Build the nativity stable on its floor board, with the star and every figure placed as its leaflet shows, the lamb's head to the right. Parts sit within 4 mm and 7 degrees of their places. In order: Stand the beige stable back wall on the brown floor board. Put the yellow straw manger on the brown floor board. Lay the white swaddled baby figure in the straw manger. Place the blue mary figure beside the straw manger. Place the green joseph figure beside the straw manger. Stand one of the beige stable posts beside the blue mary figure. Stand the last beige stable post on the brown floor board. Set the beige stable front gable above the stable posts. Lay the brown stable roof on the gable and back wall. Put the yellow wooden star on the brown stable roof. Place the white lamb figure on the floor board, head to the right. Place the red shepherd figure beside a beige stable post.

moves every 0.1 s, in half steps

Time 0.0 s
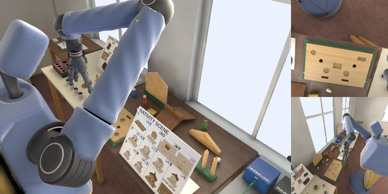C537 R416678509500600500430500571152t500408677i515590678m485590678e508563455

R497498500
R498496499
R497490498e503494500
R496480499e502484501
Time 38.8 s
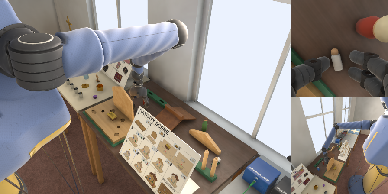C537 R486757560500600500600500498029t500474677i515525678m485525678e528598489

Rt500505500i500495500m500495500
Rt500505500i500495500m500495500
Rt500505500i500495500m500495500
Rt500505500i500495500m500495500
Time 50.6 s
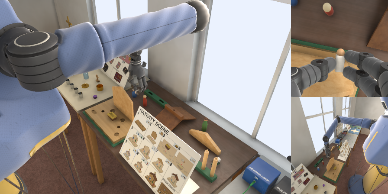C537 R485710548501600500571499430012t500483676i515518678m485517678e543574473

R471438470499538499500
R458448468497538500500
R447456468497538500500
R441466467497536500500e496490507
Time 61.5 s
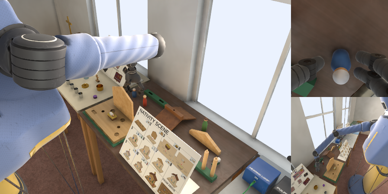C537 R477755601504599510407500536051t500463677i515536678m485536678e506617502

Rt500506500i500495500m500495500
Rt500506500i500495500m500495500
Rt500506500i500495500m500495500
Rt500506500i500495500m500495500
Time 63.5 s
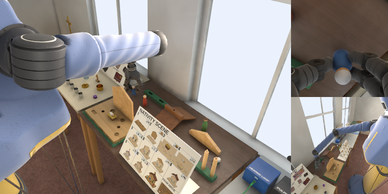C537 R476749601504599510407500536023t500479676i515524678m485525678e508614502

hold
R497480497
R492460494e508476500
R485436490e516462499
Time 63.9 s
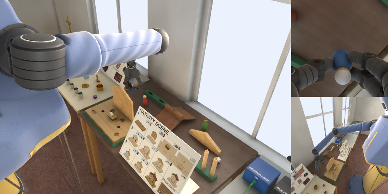C537 R476743601504599510407500536023t500479676i515524678m485525678e510611501

R472420482e520458495
R458414476e518456496
R446418472e511460500
R434422469e507464502
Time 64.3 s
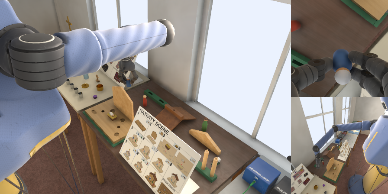C537 R467726595504599511407500536023t500479676i515524678m485525678e515601500

R427428464e504470502
R430430459e503470503
R433430453496502501500e503462503
R438430446497508503500e501438507
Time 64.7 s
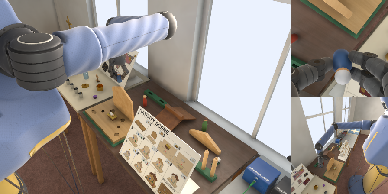C537 R453710586504599510407500537023t500479676i515524678m485525678e517593500

R442434439499512501500e498418510
R444446429499514501500e498424507
R445462419496516501500e503458500
R451480420497514503500e504478499
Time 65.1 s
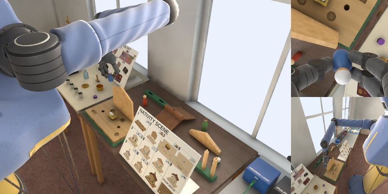C537 R442700570505599510412499547023t500479676i515524678m485525678e518577500

R460504423499512501500
R473520434499512501500
R484540446497512500500
R497560459497512500500e497510503
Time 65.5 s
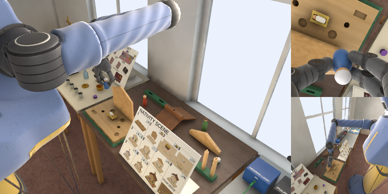C537 R437707556505599509416499555023t500479676i515524678m485525678e520580498

R504578469499512501500
R513588479500514500500
R519596485501514501500
R520594492501514501500e507572485
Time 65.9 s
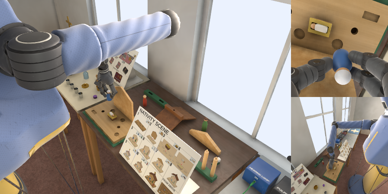C537 R441727552505599508422499563023t500479676i515524678m485525678e520590497

R514588495501514501500
R509574497500510500500e502572484
R504558502501506499500
R501540501501504499500
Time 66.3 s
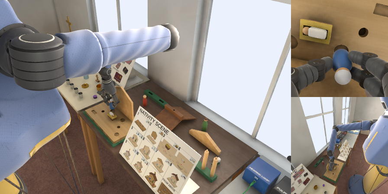C537 R443742552506600508427499568023t500479676i515524678m485525678e520604495

R500524500
R500510500
hold
R497498500
hold
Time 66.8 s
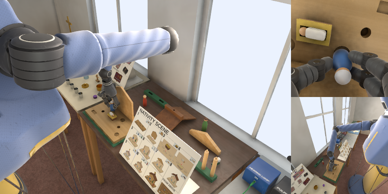C537 R444745552506599508427499569023t500479676i515524678m485525678e520607494

hold
hold
R497502500501500501500
R497508500
R496508498
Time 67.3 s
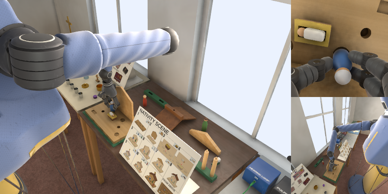C537 R443746552505599509427498569023t500479676i515524678m485525678e520608494

R496508498
R499506501
R500506503
R499506501
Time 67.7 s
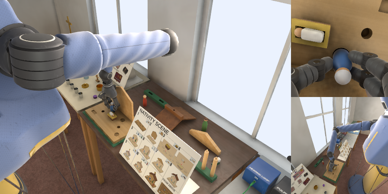C537 R443748552505599509427498569023t500479676i515524678m485525678e520609494

R499506499
R499506499
R497506500
hold
hold
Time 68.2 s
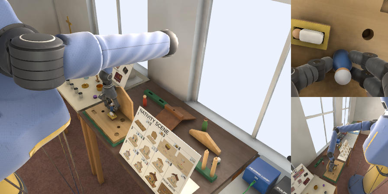C537 R443749552505599509427498569023t500479676i515523678m485525678e519611494

R497500500t500511496
Rt500508498i500493498m500492498
R499498499t500503499i500498499m500497499
Rt500499500i500501500m500501500
Rt500498500i500502500m500502500
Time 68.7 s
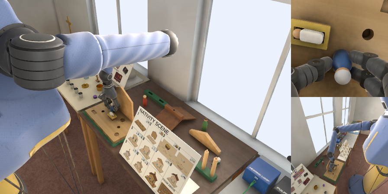C537 R444749552505599509427498569026t500477677i515525678m485526678e519610494

R497500500t500497500i500503500m500503500
Rt500496500i500504500m500504500
Rt500489500i500510500m500509500
Ri500507500m500506500
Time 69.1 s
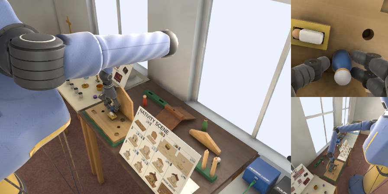C537 R443750552505599509427498569040t500470677i515531678m485532678e519611494

Rt500493500m500503500
Ri500501500
hold
hold
R497478497
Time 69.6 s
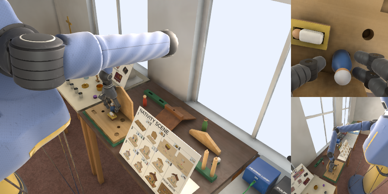C537 R443749552505599509427498569046t500465677i515533678m485534678e519611494

R496456496e511468500
R494430494e513454502
R493410490e516446499
R493396487e521432496
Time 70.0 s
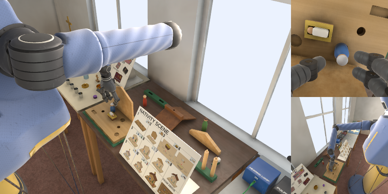C537 R443733551505599510427497569046t500465677i515533678m485534678e522601493

R495392486e520430495
R495390486e520430492
R498390486e519428491
R507400485e523432484
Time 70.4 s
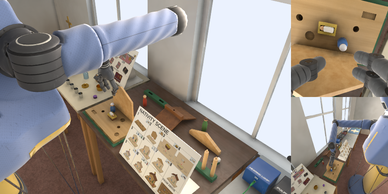C537 R444709548505599510427497569046t500465677i515533678m485534678e526585492

R520410484
R540428481e526416470
R559448480e536416457
R578466478e551450438
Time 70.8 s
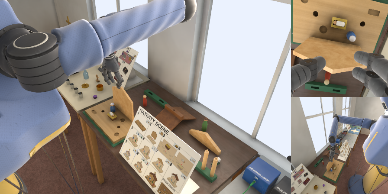C537 R454695544505599510427497569046t500465677i515533678m485534678e533568485

R594484477499502501500e558478425
R601504473500506500500
R602508477501510499500
R598518478502510496500
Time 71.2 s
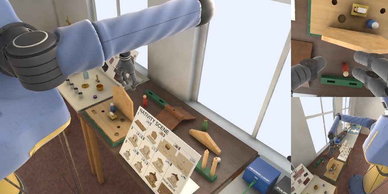C537 R474696539506599509430497572046t500465677i515533678m485534678e545566469

R600522480502510496500e541510430
R598522478502510496500e539510430
R600520477502510496500e537510429
R601522476502510496500e533512433
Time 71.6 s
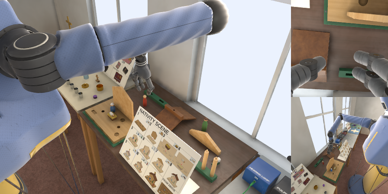C537 R497702535509599510436498577046t500465677i515533678m485534678e554568454

R601524476502510496500e531514431
R598522476502510496500e529518434
R598522476502510496500t500499500i500501500m500501500e524514438
R600524474502510496500e521514441
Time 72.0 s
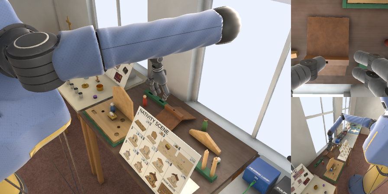C537 R523708529512599510442499582047t500465677i515534678m485534678e560570440

R598524473503512497500e520518443
R598520473503512497500
R597522471502510496500
R598522473502510496500
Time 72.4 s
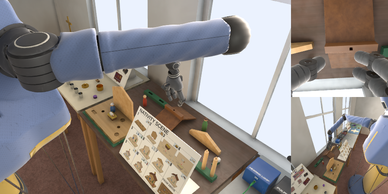C537 R545714523514598510449499586048t500464677i515534678m485534678e564574428

R600522471502510496500e511516459
R598522470502510496500e509512466
R597522471502510496500e508516468
R594524471502510496500e508520470
